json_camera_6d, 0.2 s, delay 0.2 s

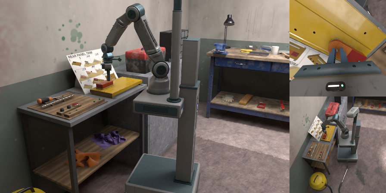R -264 -129 1866, 0 95 32, 11 32 -94, 14. Base. Camera 1433, 0 -94 -33
{"arm": {"position": [-0.264, -0.129, 1.866], "rotation": [0.993, -0.036, 0.108, 0.114, 0.321, -0.940], "gripper": 0.014}, "base": [0.000, 0.000, 0.000]}

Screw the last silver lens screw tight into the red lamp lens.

{"arm": {"position": [-0.264, -0.129, 1.867], "rotation": [0.557, -0.272, 0.785, 0.831, 0.177, -0.528], "gripper": 0.014}, "base": [0.000, 0.000, 0.000]}
